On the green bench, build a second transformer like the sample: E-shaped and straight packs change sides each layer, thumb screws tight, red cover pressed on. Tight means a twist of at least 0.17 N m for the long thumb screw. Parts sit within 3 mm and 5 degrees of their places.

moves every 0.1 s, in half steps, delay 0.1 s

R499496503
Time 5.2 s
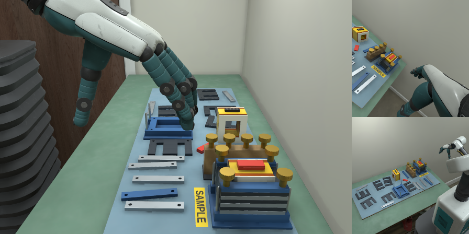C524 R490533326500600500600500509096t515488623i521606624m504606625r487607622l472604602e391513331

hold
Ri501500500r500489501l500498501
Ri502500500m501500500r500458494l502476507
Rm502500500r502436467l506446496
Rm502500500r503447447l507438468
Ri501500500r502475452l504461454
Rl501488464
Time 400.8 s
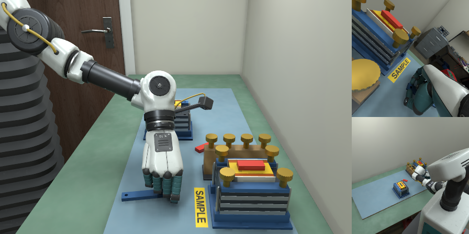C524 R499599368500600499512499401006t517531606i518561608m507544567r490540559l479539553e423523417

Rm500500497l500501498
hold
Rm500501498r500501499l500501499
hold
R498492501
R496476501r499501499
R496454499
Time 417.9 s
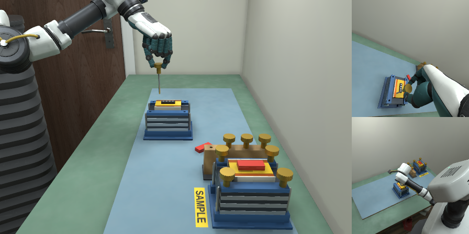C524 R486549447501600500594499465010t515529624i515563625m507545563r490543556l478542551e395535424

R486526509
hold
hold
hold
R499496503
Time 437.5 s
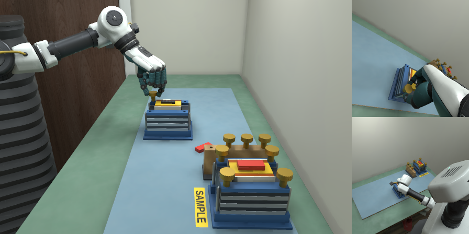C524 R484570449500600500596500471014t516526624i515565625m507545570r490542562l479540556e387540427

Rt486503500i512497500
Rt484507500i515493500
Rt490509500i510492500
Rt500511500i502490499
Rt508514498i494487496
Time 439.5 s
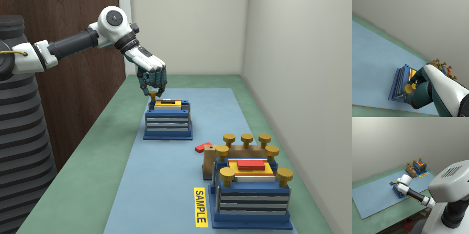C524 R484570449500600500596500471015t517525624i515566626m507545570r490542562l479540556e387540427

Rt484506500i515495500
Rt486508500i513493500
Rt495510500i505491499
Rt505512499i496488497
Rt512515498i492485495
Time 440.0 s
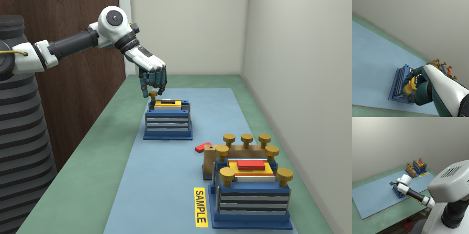C524 R484570449500600500596500471007t499531624i531560626m507545570r490542562l479540556e387539427

Rt513509499i493489496
hold
Rt513508498
Rt513510497i494489495
Rt513511496i493488494
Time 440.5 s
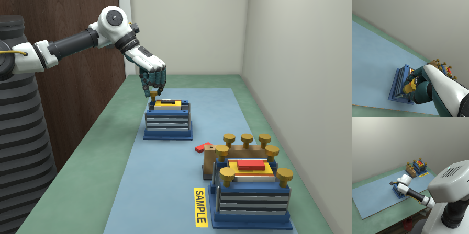C524 R484570449500600500596500471003t504533625i527558625m507545570r490542562l479540556e387539427

Rt513512496
Rt513513495i494487494
Rt512515495i496486495
hold
Rt504500500i497501500
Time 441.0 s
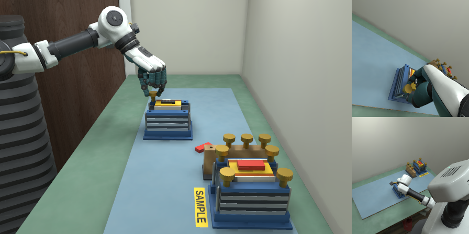C524 R484570449500600500596500471010t512528624i518561625m507545570r490542562l479540556e387539427

Rt503497500i498504500
Rt502495500i498505500
Rt498496500i501504500
Rt491499500i508501500
Rt485504500i513496500
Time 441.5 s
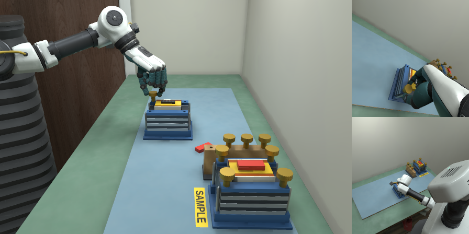C524 R484570449500600500596500471017t516524624i515567626m507545570r490542562l479540556e387540427

Rt485508500i514493500
Rt491509499i508492499
Rt502511499i500489498
Rt509514498i493486496
Rt512514498i492485495
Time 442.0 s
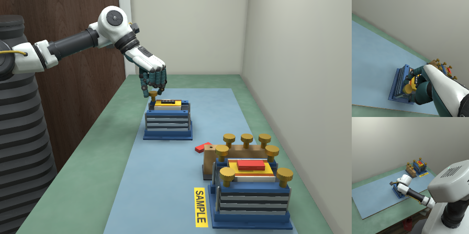C524 R484570449500600500596500471002t501534624i530557625m507545570r490542562l479540556e387539427

Rt512508499i493489496
Rt513508499
R498498501t513509498i494489495
Rt513511497i494489495
Rt513512496i494488495
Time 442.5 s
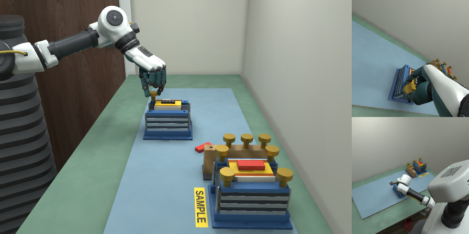C524 R484570449500600500596500471005t505532625i526558626m507545570r490542562l479540556e387539427

Rt513513495i494487494
Ri495486495
Rt510516495
Rt509517495
Rt503498500i498503500
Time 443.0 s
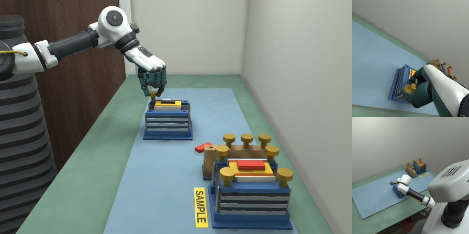C524 R484570449500600500596500471010t514528624i517562626m507545570r490542562l479540556e387539427

Rt502495500i498505500
Rt500495499
Rt494498500i505503500
Rt487502500i512499500
Rt484506500i515494500
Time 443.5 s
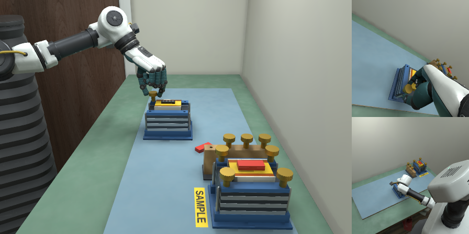C524 R484570449500600500596500471017t515524624i516567626m507545570r490542562l479540556e387540427

Rt488508499i511492499
Rt497510499i503490498
Rt506513499i495487497
Rt512515498i492485495
Rt513509500i493489497
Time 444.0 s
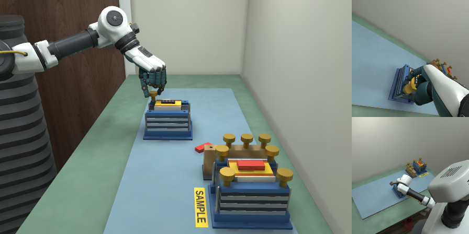C524 R484570449500600500596500471002t501534624i530557625m507545570r490542562l479540556e387539427

Rt513508499i494489496
Ri494489495
Rt512510497i493489495
Rt513511496i493488494
Ri493488494
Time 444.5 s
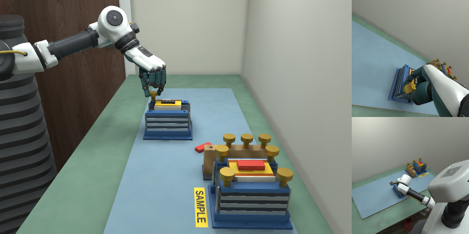C524 R484570449500600500596500471005t505532625i526559626m507545570r490542562l479540556e387539427

Rt512514495
Rt511515495i497486495
Rt509516495
Rt503499499i497501500
Rt502496500i498504500
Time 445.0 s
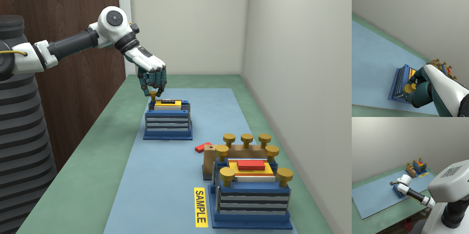C524 R484570449500600500596500471010t515528624i517562625m507545570r490542562l479540556e387539427

Rt501495500i498505500
Rt497497500i502504500
Rt490500500i509500500
Rt485505500i514495500
Rt485508500i514493500
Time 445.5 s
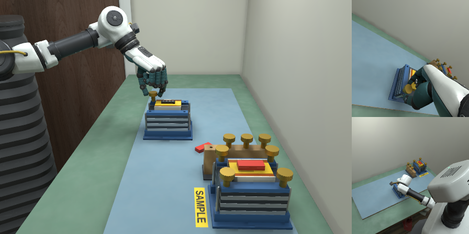C524 R484570449500600500596500471017t512524624i518567626m507545570r490542562l479540556e387540427

Rt493509499i507492499
Rt503512499i498489498
Rt511514498i492485496
Rt514509499
Ri494489496
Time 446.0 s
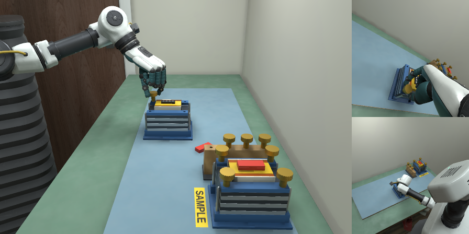C524 R484570449500600500596500471001t502535624i528557625m507545570r490542562l479540556e387539427

Ri494489495
Rt512510498i494489495
Rt512511496i493488494
Rt513512496
R499498503t512513495i494487494
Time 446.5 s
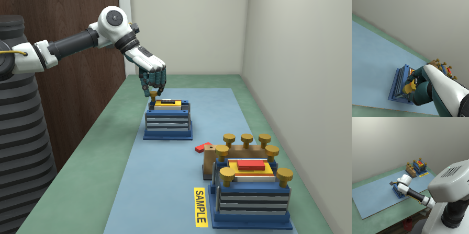C524 R484570449500600500596500471006t506531625i524560626m507545570r490542562l479540556e387539427

Rt511515495
Rt510516495
Rt505500500i498501500
Rt503497499i498503500
Rt502495499i498505500
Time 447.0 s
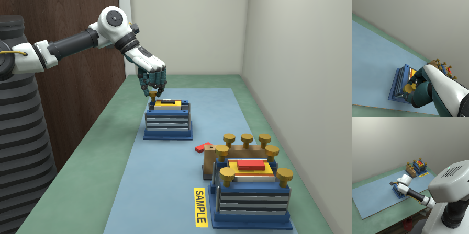C524 R484570449500600500596500471010t514528624i516562625m507545570r490542562l479540556e387539427

Rt499496500i500504500
Rt493499500i507502500
Rt487503500i513497500
Rt485507500i515493500
Rt489508500i509492500
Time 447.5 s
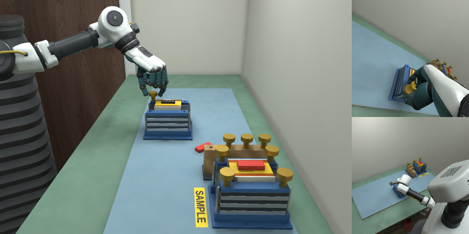C524 R484570449500600500596500471016t510524624i522567625m507545570r490542562l479540556e387540427

Rt499511500i501490499
Rt508514499i494487497
Rt512515498i492485495
Rt513509499i494489496
Ri494489496
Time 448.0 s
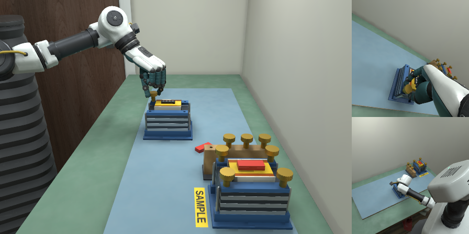C524 R484570449500600500596500471001t502535624i529557625m507545570r490542562l479540556e387539427

Rt513509498i493489495
Rt513510497
Rt513511496i493488494
Rt513513495i494487494
Ri495487494
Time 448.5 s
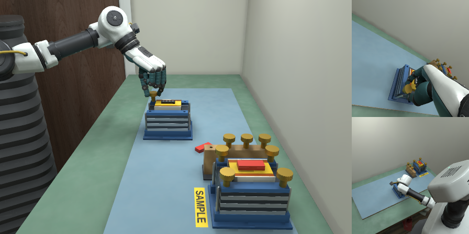C524 R484570449500600500596500471007t507530625i524560626m507545570r490542562l479540556e387539427

Rt511516495i497486495
hold
Rt503499499i498502500
Rt502496500i499505500
Rt501495500i499505500
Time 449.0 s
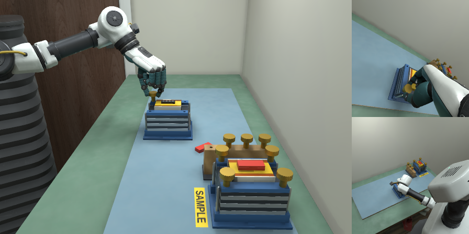C524 R484570449500600500596500471011t516528624i516562626m507545570r490542562l479540556e387540427

Rt495497500i503503500
Rt488501500i510499500
R498498501t484506500i515495500
Rt486508500i513493500
Rt495510500i505491499
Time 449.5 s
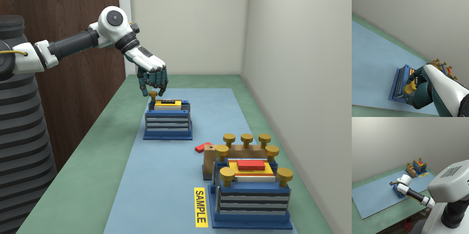C524 R484570449500600500596500471013t503527625i527564626m507545570r490542562l479540556e387540427

Rt505512499i496488497
Rt512515498i492485495
Rt513509499i493488496
Rt513508499i494489496
Rt513508498i494489496
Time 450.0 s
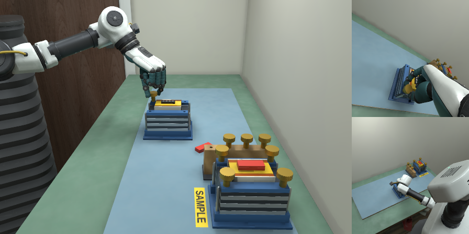C524 R484570449500600500596500471001t502535624i528557625m507545570r490542562l479540556e387540427

Rt512510497i493489495
Rt513511496
Ri493488494
Rt512514495i494487494
Rt511515495i495486495
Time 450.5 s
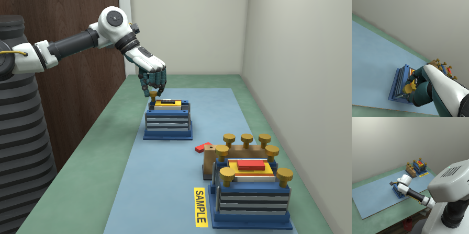C524 R484570449500600500596500471008t508530624i523560626m507545570r490542562l479540556e387540427

Rt510516495
Rt504500499i498501500
Rt502497499i499504500
Rt501495500i499505500
Rt498497500i502504500
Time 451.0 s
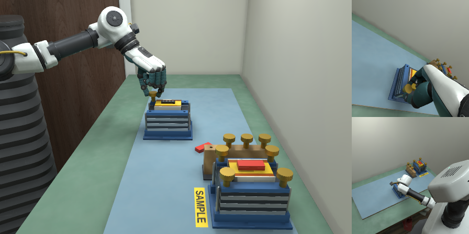C524 R484570449500600500596500471013t516527624i515564626m507545570r490542562l479540556e387540427

Rt491499500i508501500
Rt485504500i513496500
Rt485507500i514493500
Rt491509500i508492499
Rt502511499i500489498
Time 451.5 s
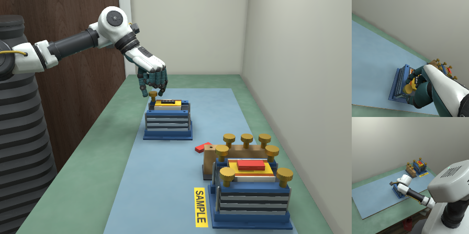C524 R484570449500600500596500471010t501528624i529562626m507545570r490542562l479540556e387540427

Rt510514498i494486496
Rt512514498i492485496
Rt512508499i493489496
Rt512508499
Rt513509498i494489495
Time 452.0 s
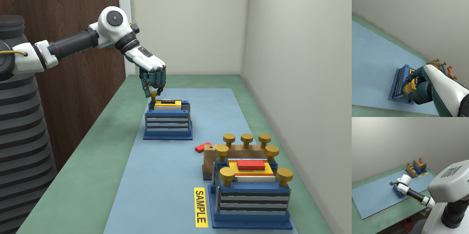C524 R484570449500600500596500471001t503534624i528557626m507545570r490542562l479540556e387540427

Rt513511497i494489495
Rt513512496i493488494
Rt513513495i493488494
Rt512514495
Rt511516495
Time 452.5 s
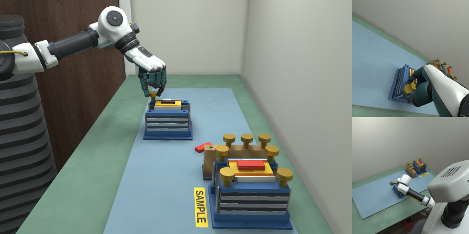C524 R484570449500600500596500471008t509529624i520561626m507545570r490542562l479540556e387540427

Ri500485495
Rt503498499i498503500
Rt502495499i498505500
Rt500495500i499505500
Rt494498500i505503500
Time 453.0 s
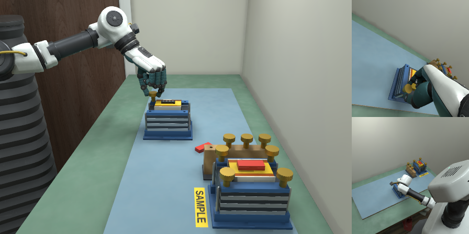C524 R484570449500600500596500471014t516525624i515565625m507545570r490542562l479540556e387540427

Rt487502500i511498500
Rt484507500i515494500
Rt488508500i511492500
Rt497510500i503491499
Rt507513499i495487497
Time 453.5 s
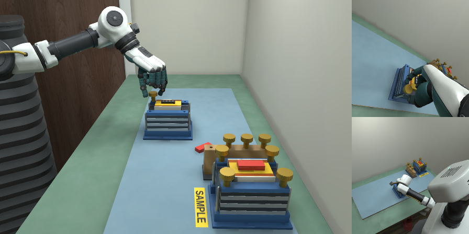C524 R484570449500600500596500471010t500529624i530562626m507545570r490542562l479540556e387540427

Rt512515498i492485495
Rt513509499i493489496
hold
Rt513508498i494489495
Rt513510497i494489495
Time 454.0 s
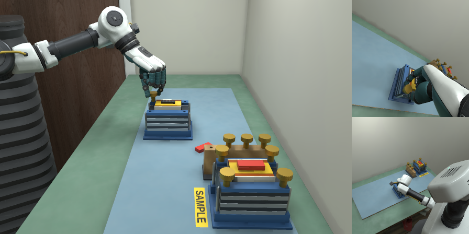C524 R484570449500600500596500471003t504533624i527558625m507545570r490542562l479540556e387540427

Rt513511496i494488494
Rt513513496i494488495
Rt512514495i494487495
Rt511515495
hold
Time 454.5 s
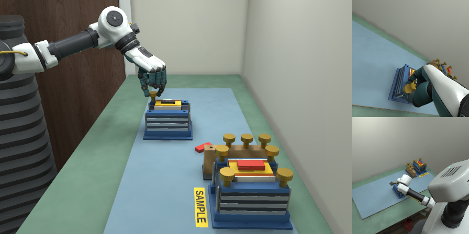C524 R484570449500600500596500471010t512529624i518562626m507545570r490542562l479540556e387540427

Rt503499500i498502500
Rt502496500i499505500
Ri499505500
Rt497497500i503503500
Rt490500500i509500500
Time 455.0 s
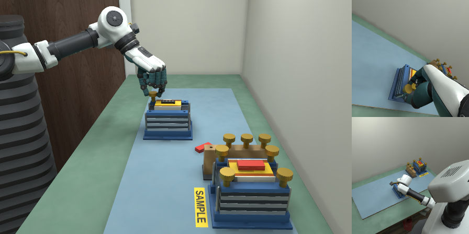C524 R484570449500600500596500471016t516525624i515566625m507545570r490542562l479540556e387540427

Rt485504500i514496500
Rt485508500i513493500
Rt493509499i507492499
Rt503512499i498488498
Rt511515498i493485496
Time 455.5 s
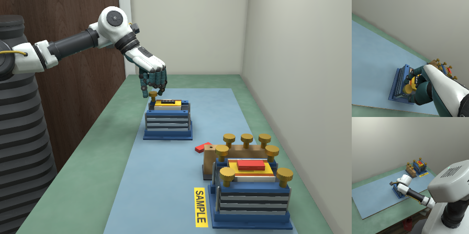C524 R484570449500600500596500471007t499530625i531560626m507545570r490542562l479540556e387540427

Rt514509499i493488496
hold
Ri493490495
Rt512510497i493489495
Rt512511496i493489494
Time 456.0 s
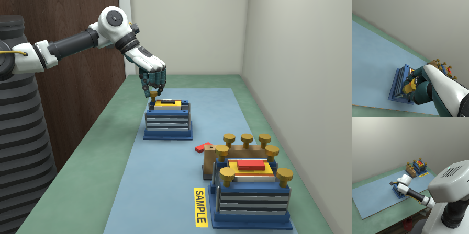C524 R484570449500600500596500471003t505533625i527558626m507545570r490542562l479540556e387539427

Rt513512496i494488495
Rt512514495i494487494
Rt512515495i496486495
hold
Rt504500499i498501500
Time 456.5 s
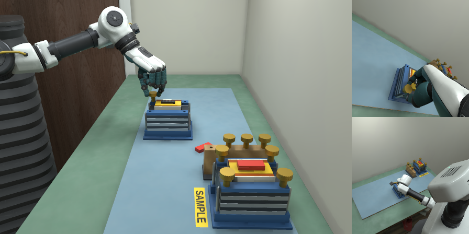C524 R484570449500600500596500471010t513528624i517562625m507545570r490542562l479540556e387540427

Rt502498500i498503500
Rt502495500i499505500
Rt499497500i500504500
Rt493498500i507502500
Rt486503500i512497500
